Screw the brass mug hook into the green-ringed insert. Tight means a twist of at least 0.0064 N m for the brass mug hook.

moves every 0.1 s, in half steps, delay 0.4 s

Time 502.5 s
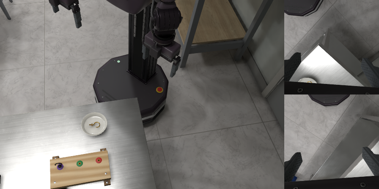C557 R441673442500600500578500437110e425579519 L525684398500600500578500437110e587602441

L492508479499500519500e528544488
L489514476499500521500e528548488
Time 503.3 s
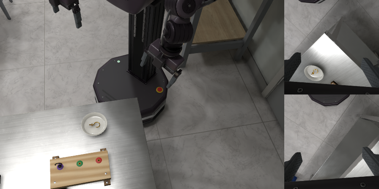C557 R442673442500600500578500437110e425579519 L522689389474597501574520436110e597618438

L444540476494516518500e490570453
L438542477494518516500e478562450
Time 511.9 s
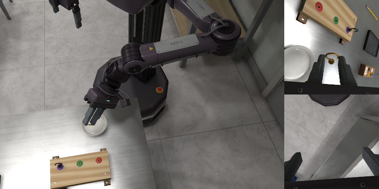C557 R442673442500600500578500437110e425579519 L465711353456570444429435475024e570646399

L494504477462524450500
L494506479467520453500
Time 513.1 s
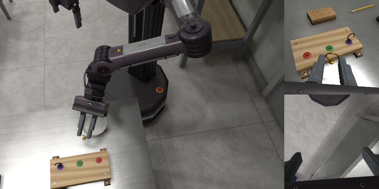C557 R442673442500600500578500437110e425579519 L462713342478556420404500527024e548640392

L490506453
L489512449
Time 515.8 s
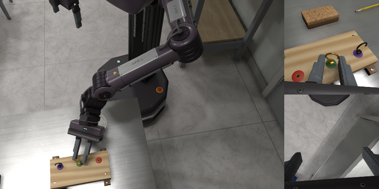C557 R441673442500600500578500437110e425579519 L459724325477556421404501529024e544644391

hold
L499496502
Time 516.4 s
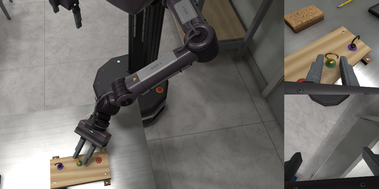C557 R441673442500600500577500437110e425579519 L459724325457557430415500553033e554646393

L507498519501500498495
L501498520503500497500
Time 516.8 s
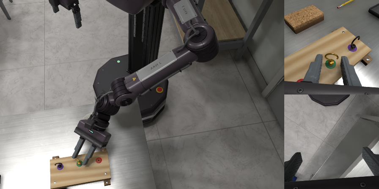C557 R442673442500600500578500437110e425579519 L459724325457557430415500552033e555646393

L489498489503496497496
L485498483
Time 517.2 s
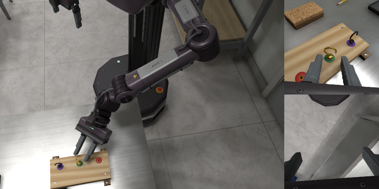C557 R442673442500600500578500437110e425579519 L460724328458559431414500552028e555646393

L522498506500496500500
L531496508
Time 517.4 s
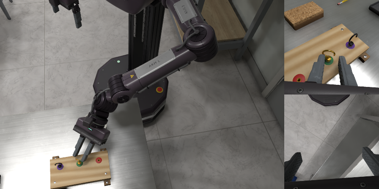C557 R441673442500600500578500437110e425579519 L458724326460560431414500550024e551646392

L530496504500498500500
L528498495500498500500
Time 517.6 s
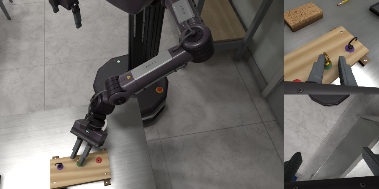C557 R441673442500600500578500437110e425579519 L457724324460560431413500550024e551646392

L522498490500496500500
L507498502
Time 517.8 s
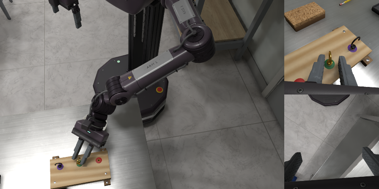C557 R441673442500600500578500437110e425579519 L460724325461560430412500548024e554646393

L493498519498496501500
L475498530
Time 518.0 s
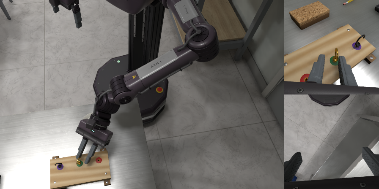C557 R442673442500600500578500437110e425579519 L463724325462560430412500548024e556646394

L464498528500498500500
L469496508500496500500
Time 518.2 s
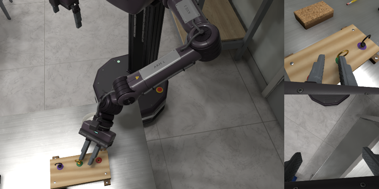C557 R441673442500600500577500437110e425579519 L465724324463560429411500547024e557646394

L482498486
L488498478500498500500e469494492
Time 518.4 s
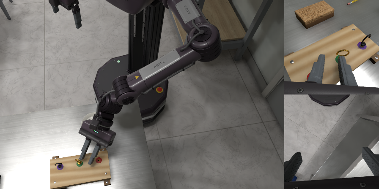C557 R442673442500600500578500437110e425579519 L463724326463560429411500546024e555646393

L490498484500498500500e474496497
L503494497500496500500
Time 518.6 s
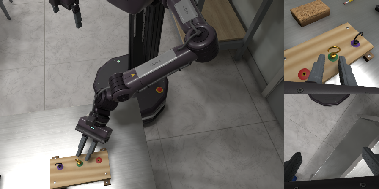C557 R442673442500600500578500437110e425579519 L459724329464560429411500545024e552647392

L521498509
L530496511500498500500
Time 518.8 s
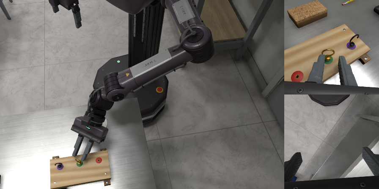C557 R441673442500600500578500437110e425579519 L458724326465560428410500544024e549646392

L531496506500498500500
L528498497499498498500
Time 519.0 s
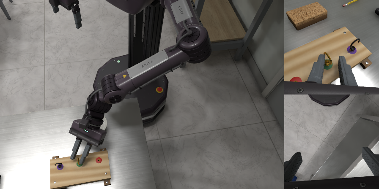C557 R441673442500600500578500437110e425579519 L457724324466560428410500543024e548646391

L523500492499496498500
L507500502
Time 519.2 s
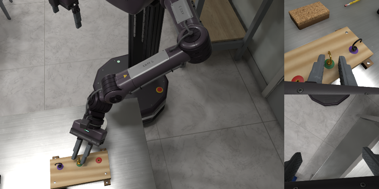C557 R441673442500600500578500437110e425579519 L460724325467560427409500542024e552646392

L490498517498496501500
L472496528
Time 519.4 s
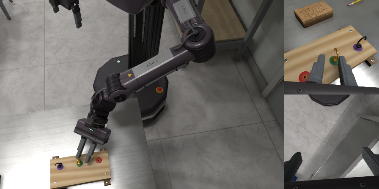C557 R442673442500600500578500437110e425579519 L463724325467560427409500541024e554646393

L461498525500498500500
L470498504500498500500
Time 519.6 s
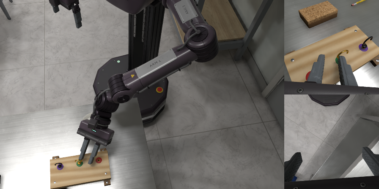C557 R441673442500600500577500437110e425579519 L465724324469560427408500540024e554646393

L484498486500496500500
L489498480
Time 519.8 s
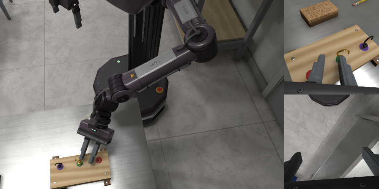C557 R442673442500600500578500437110e425579519 L463724327469560426408500539024e552646392

L491496484500498500500
L505496497500498500500
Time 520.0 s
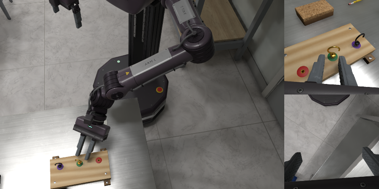C557 R441673442500600500578500437110e425579519 L459724328469560426408500538024e549647391

L519496509500496500500
L528496513e515492502
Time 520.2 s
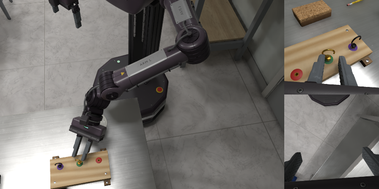C557 R441673442500600500578500437110e425579519 L457724326471560425407500537024e546647391

L529496509500498500500
L529498499
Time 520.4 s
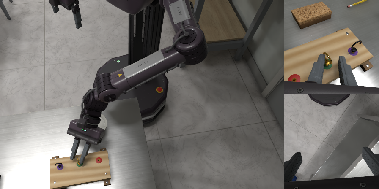C557 R441673442500600500578500437110e425579519 L457724324471560425407500536024e546647391

L523500494500496500500
L507498502
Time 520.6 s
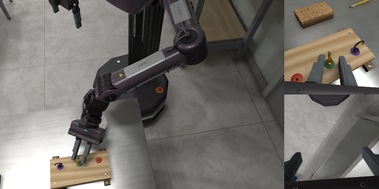C557 R441673442500600500578500437110e425579519 L459724325472560425406500535024e548646391

L488496518
L469496525498498501500
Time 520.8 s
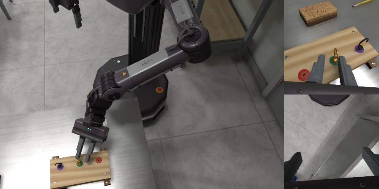C557 R442673442500600500578500437110e425579519 L463724326473560425406500534024e551646392

L460498521498496501500
L472500503499496498500
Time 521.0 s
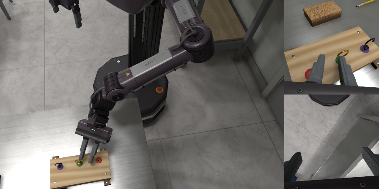C557 R442673442500600500578500437110e425579519 L465724325474560425406500533024e551646392

L486498485
L492496477500498500500
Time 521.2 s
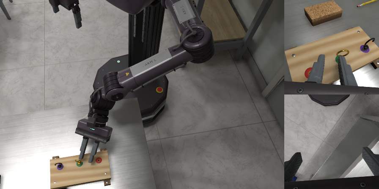C557 R442673442500600500578500437110e425579519 L463724327474560424405500532024e549647392

L493496481500496500500
L505498497500496500500
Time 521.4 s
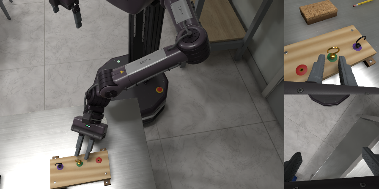C557 R441673442500600500578500437110e425579519 L458724329475560424405500531024e545647391

L518498514
L529498515500498500500
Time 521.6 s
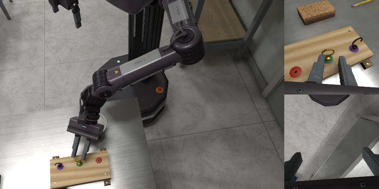C557 R441673442500600500578500437110e425579519 L457724326476560424405501530024e543647391

L532496510500496500500
L528498503
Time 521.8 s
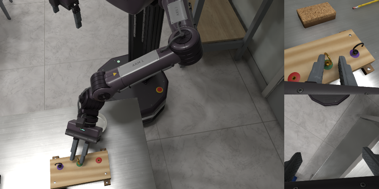C557 R442673442500600500578500437110e425579519 L457724324478560423404500528024e542648390

L520498497
L505498505
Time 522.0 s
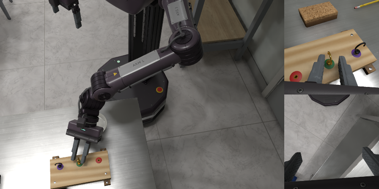C557 R441673442500600500578500437110e425579519 L459724325478560423404500528024e545647391

L490496515
L472496520
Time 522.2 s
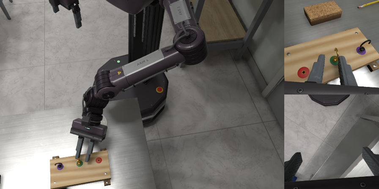C557 R442673442500600500578500437110e425579519 L463724326479560423404500526024e548647391

L461498519
L474500505e467500494
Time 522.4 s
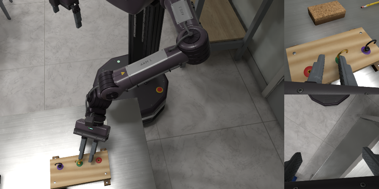C557 R442673442500600500578500437110e425579519 L465724325479560423404500527025e549647391

L490498492e481496499
L497496488
